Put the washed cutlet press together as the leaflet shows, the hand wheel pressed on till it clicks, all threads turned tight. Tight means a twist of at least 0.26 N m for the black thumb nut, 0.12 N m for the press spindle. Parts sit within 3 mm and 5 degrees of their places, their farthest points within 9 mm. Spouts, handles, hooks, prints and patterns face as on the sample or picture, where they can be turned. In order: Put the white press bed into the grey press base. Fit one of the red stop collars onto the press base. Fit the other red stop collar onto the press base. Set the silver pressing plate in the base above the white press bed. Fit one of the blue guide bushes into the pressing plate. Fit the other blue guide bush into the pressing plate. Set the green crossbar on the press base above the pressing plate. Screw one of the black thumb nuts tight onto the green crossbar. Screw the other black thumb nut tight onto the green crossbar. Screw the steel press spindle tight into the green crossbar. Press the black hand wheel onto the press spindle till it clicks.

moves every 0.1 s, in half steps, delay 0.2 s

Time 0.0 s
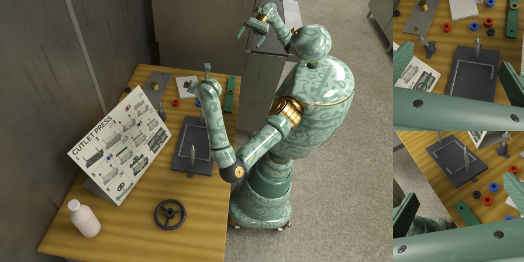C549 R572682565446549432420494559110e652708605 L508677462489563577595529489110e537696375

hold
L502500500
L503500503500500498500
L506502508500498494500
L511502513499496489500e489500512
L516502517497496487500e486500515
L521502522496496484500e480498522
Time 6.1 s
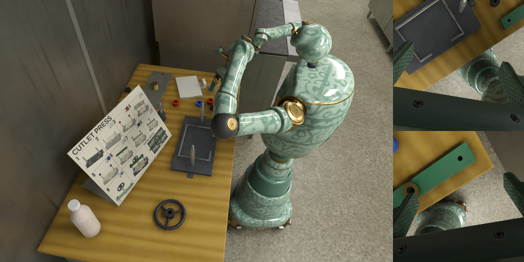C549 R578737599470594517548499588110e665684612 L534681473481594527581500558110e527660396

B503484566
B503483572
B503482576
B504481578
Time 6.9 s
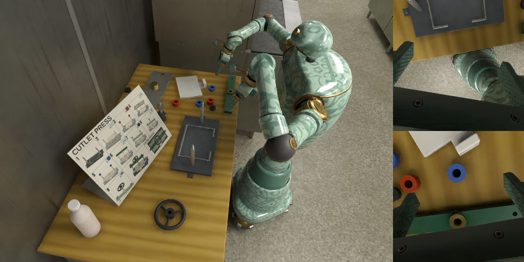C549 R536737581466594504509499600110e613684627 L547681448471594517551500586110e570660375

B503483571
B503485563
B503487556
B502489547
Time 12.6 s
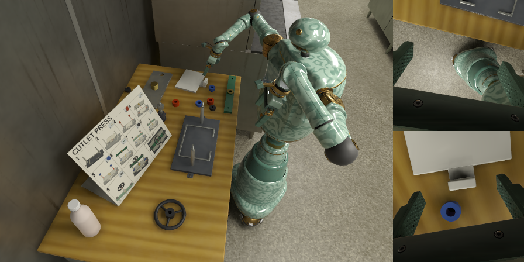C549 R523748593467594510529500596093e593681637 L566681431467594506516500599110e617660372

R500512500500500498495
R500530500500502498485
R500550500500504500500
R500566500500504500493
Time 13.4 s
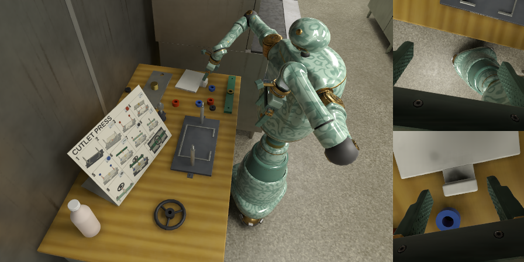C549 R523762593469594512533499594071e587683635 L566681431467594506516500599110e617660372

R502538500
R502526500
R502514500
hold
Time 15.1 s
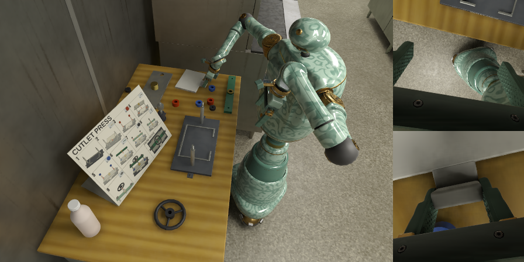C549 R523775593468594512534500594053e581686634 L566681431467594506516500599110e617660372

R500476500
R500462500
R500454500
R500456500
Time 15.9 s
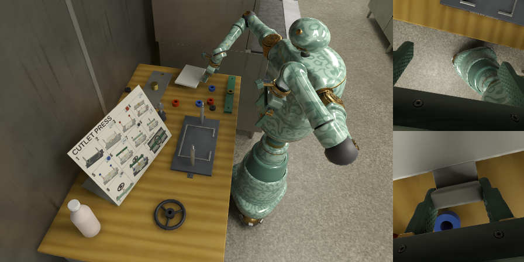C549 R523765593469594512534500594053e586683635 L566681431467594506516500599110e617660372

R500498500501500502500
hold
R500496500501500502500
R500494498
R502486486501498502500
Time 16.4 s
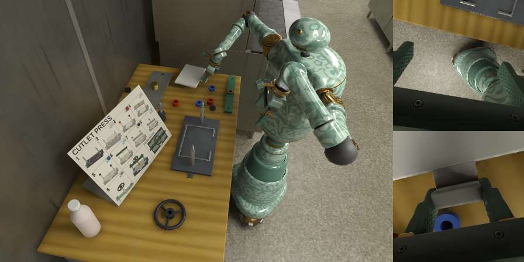C549 R523765593469594512534500594053e586683635 L566681431467594506516500599110e617660372

R501474471
R500456451500496502500
R500442434500494502500
R501434424501492502500
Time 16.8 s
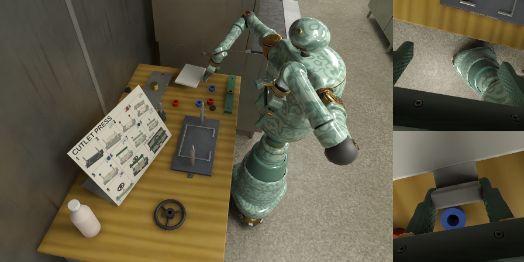C549 R523761589468594512533499594053e585684635 L566681431467594506516500599110e617660372

R500430419502490500500
R500430419500492500500e436498475
R500428418500492502500e432490468
R500428418500492502500
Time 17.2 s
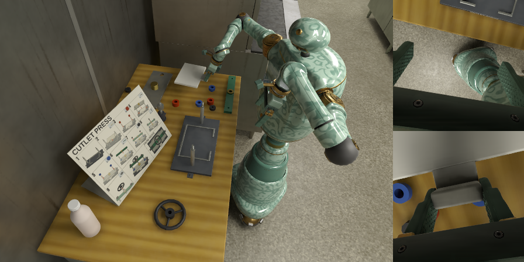C549 R523747573468594511528499596053e576685632 L566681431467594506516500599110e617660372

R501434416500490502500
R499438413500490502500
R500446409500492502500
R502466402500494502500
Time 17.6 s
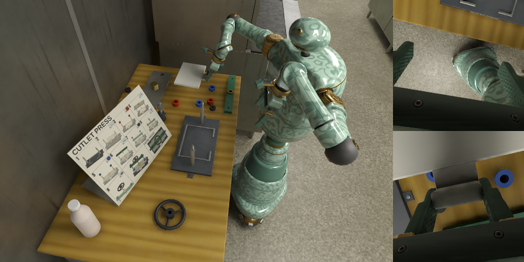C549 R523734558467594509523499597053e560682623 L566681431467594506516500599110e617660372

R506484396500494502500
R508494395
R512498396e439492400
R515500394e448490390
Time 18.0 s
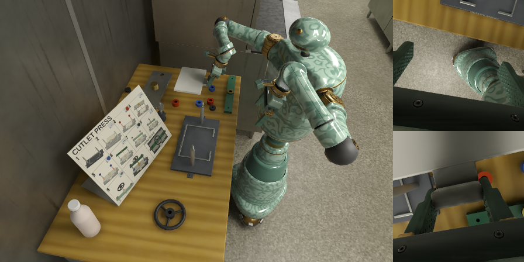C549 R524726534467594508519499598053e543679605 L566681431467594506516500599110e617660372

R515498392e456492388
R515496394e468496391
R517498395498498501500e478496391
R516498397e488484392
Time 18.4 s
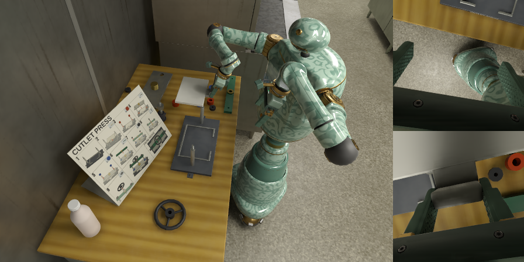C549 R527727511466594508519499598053e531677581 L566681431467594506516500599110e617660372

R514498396e497484392
R512496396e504490396
R514498396e512494398
R516502399
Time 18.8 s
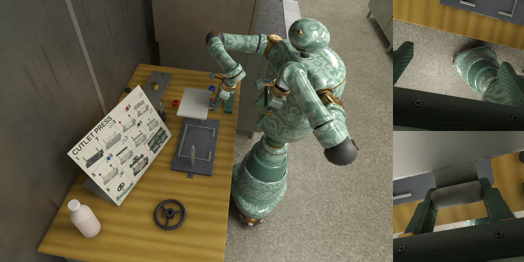C549 R530727489466594507518499598053e528675558 L566681431467594506516500599110e617660372

R512508404500500502500
R510534428e520512431
R505556456e512524460
R501572482e505540481
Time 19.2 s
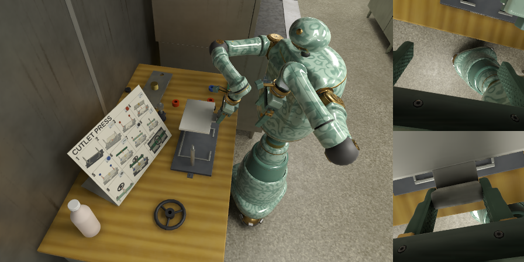C549 R533728468467594508518499598053e532675536 L566681431467594506516500599110e617660372

R499576498e501538494
R499578504e500534498
R500578502e503538497
R500576502e503540495
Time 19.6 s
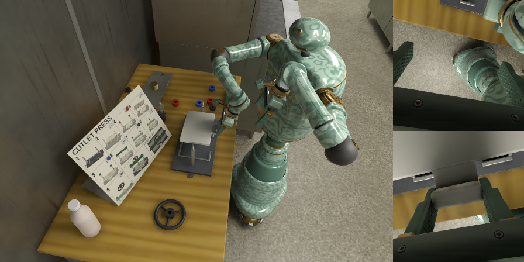C549 R534742464466594507518499598053e534682530 L566681431467594506516500599110e617660372

R501574502e506530493
R501562502e506524493
R500542500e505520495
R502522500e502514499
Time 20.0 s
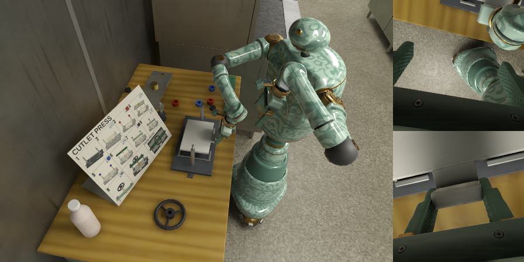C549 R534759464466594507518499598053e535690529 L566681431467594506516500599110e617660372

Re500500500
hold
hold
hold
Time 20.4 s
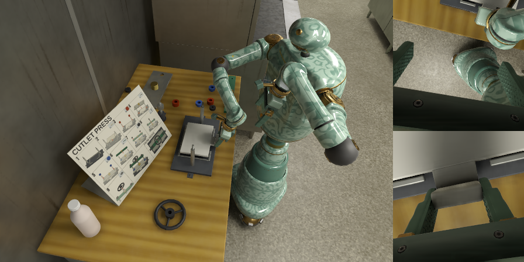C549 R534765464466594507518500598053e536693528 L566681431467594506516500599110e617660372

R500498500
R500502500
R500510498
R501516496
R501518496
R502516499
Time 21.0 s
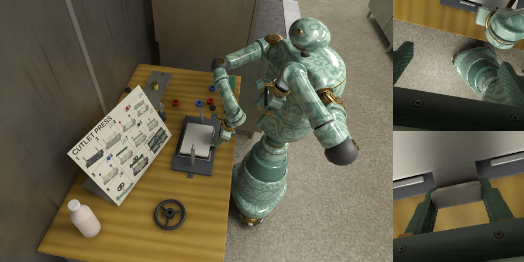C549 R534767464466594507518499598053e536694527 L566681431467594506516500599110e617660372

R502514499e503504497
R502516500e503500495
R503520503e504498491
R503520503e507502489
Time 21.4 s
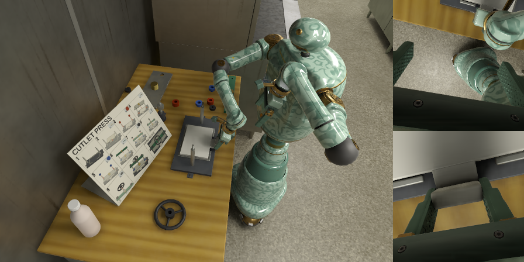C549 R533770463464593505518502598053e536696527 L566681431467594506516500599110e617660372

Re504504493
hold
hold
R503510505
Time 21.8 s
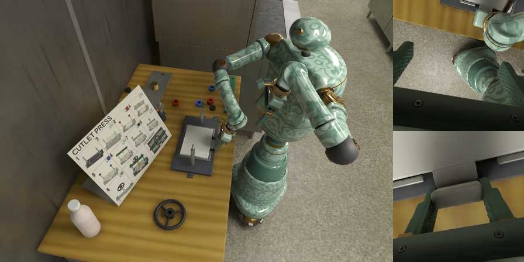C549 R533770462462592503518504598053e537695526 L566681431467594506516500599110e617660372

R503500505
R503492503
R503486503
R503488503
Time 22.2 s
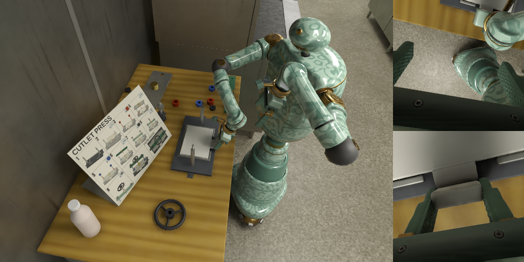C549 R533770462464593504518502598053e536695527 L566681431467594506516500599110e618660372

hold
R500496500500500502500
hold
hold
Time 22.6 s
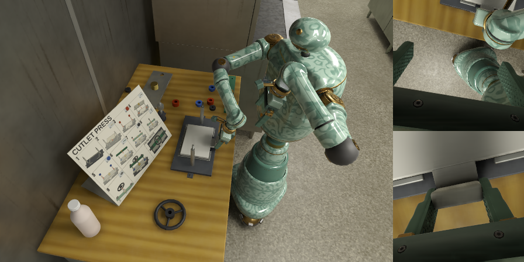C549 R534768463466594507518500598053e537693526 L566681431467594506516500599110e618660372

R501502502
R501506502
R500510500
R500514500
R500520500
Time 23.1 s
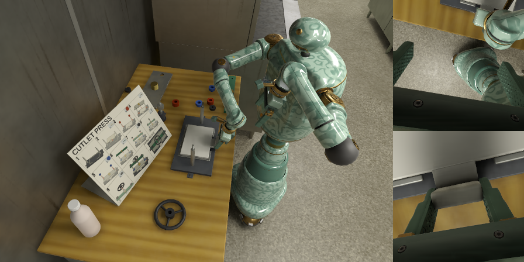C549 R534769463466594506518500598053e537694526 L566681431467594506516500599110e618660372

R500524500
R500526500
hold
hold
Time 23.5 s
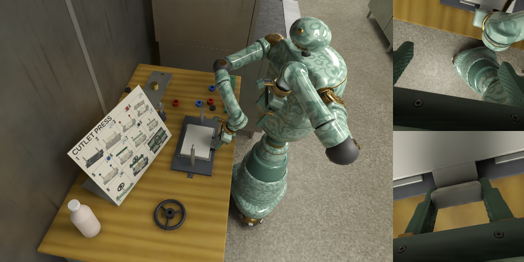C549 R534769463462592507518500598053e537694525 L566681431467594506516500599110e618660372

R500516500
R500508500
R500498500
R500492500
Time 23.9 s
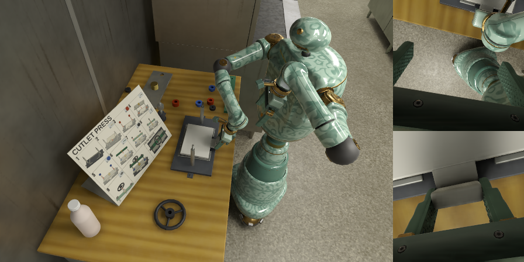C549 R534769463462592507518500598053e537694525 L566681431467594506516500599110e618660372

R500492500
hold
hold
hold
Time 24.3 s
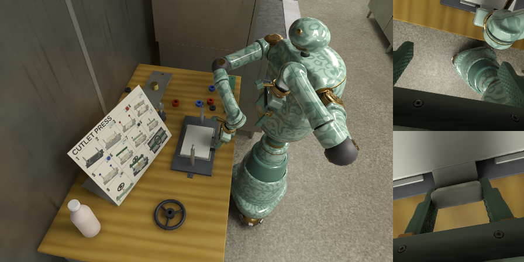C549 R534769463466594506517500598053e536693526 L566681431467594506516499599110e617660372

R498502500
R498506500
R500510502
R501512502
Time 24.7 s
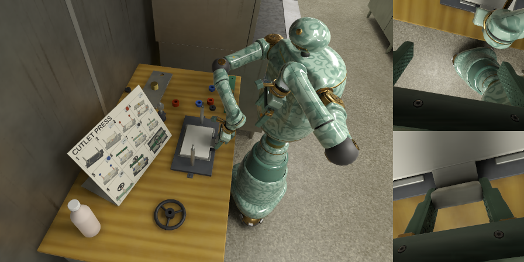C549 R533769463466594506518500598053e537694526 L566681431467594506516500599110e617660372

R501516502
R501520502
hold
hold
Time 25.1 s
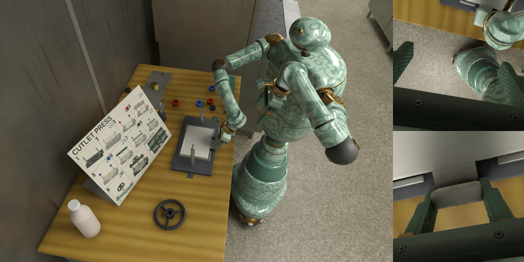C549 R533770462464593503518504598053e536695527 L566681431467594506516500599110e618660372

hold
hold
R501506504
R501496504
R500490506508500494500
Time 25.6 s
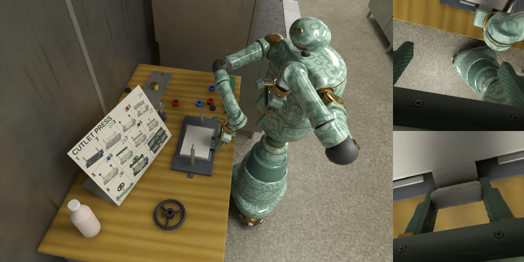C549 R533770462463593504518503598053e537695526 L566681431467594506516500599110e617660372

R502488509
R502496507
R501506502
R500512500
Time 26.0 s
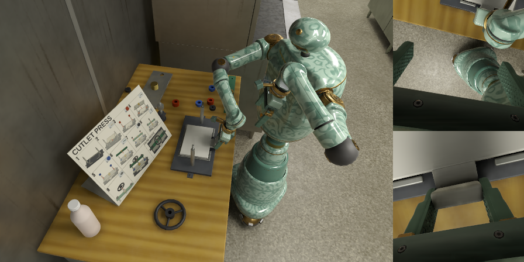C549 R533769463466594506517500598053e536694527 L566681431467594506516499599110e617660372

R500510500
R500504500
R502502500
hold
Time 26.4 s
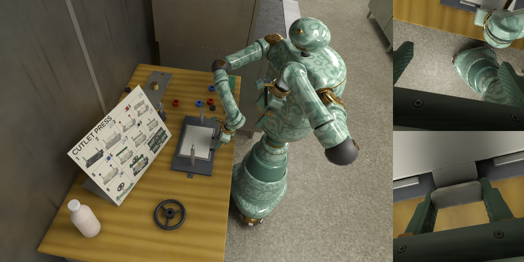C549 R533771464466594507518499598053e537695527 L566681431467594506516500599110e617660372

hold
R500502500500500500516
hold
hold
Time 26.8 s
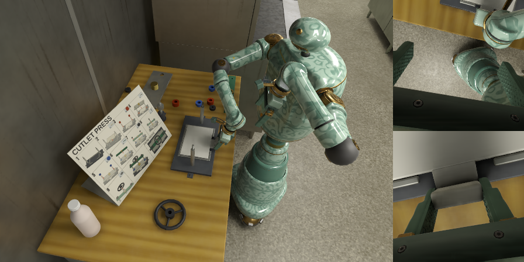C549 R534771464466594507518499598053e537695526 L566681431467594506516500599110e618660372

hold
R501490502
R501472502
R498448501
R491426502500498502500
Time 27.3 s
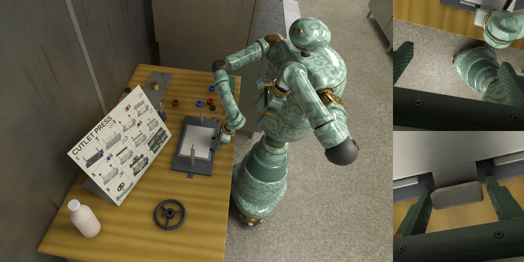C549 R534771464466594507518499598069e537695527 L566681431467594506516500599110e617660372

R468426511499492504500
R432446524500486508500
R407464532501482511503
R396472535501480511500
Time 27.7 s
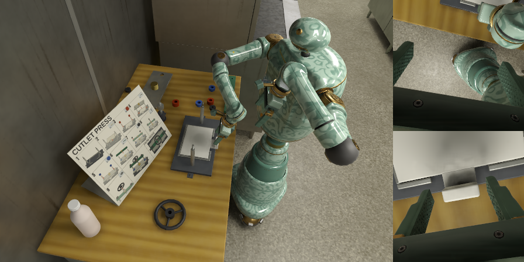C549 R531757464464593505515500599069e534685530 L566681431467594506516499599110e618660372

R396474535499482510500
R396472535499482512500
R398472536499480512500
R397472538499480512500
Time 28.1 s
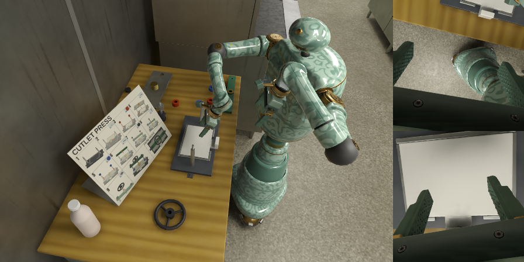C549 R510751471458591501502500600072e530680541 L566681431467594506516500599110e618660372

R401476547498480514504
R410482560498480514500
R426490572497478514500
R441498584497476514500
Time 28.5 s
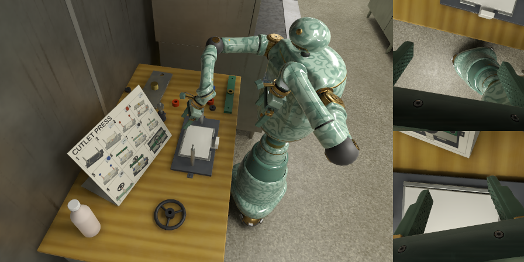C549 R488745480450587493487500599076e529679552 L566681431467594506516499599110e618660372

R459506595497478514503e512506606
R478512602497480514500
R492516603495480513500
R500522603495480511500
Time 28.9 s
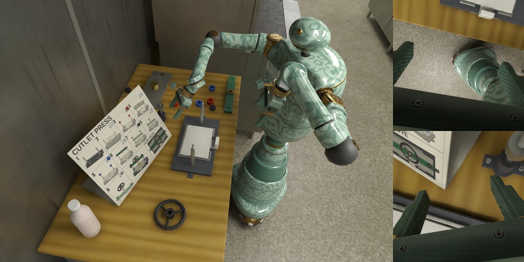C549 R475744494445582484472500596079e529680572 L566681431467594506516499599110e618660372

R503524602496482509500
R505522602496482509500e552512596
R505522600496482509504e556510587
R504520598495482511500e560510579
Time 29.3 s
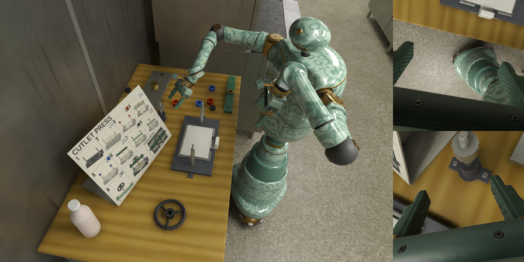C549 R473749519442576472456500590079e537684596 L566681431467594506516499599110e618660372

R503518583496486509500e549506558
R504514565499490506500
R501506535499494504500
R500502515
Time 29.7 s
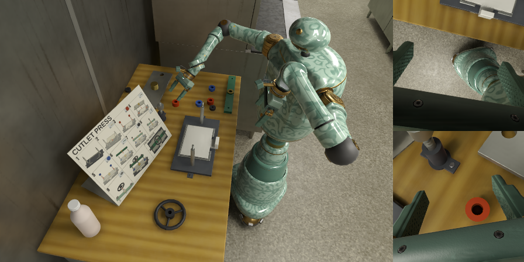C549 R474753538441571463446499584083e549686613 L566681431467594506516499599110e618660372

hold
hold
R502514499500500500493
R502532499500500500480
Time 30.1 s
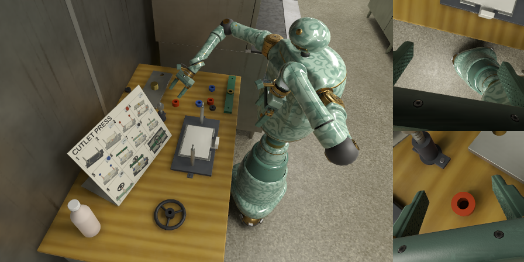C549 R475755544441570460443499582083e552686615 L566681431467594506516500599110e618660372

R503550497
R503562497
R504562499
R502556500
